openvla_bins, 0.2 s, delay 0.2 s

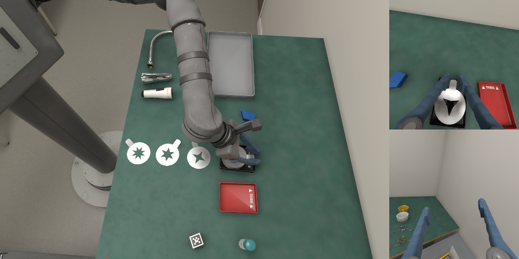R -492 316 156, 77 61 -20, -56 48 -67, 124. L 181 81 705, 66 39 64, -13 90 -42, 17. Camera 716, 0 -42 -91

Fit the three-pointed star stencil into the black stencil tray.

128 128 128 128 128 128 255 127 129 130 128 128 128 57
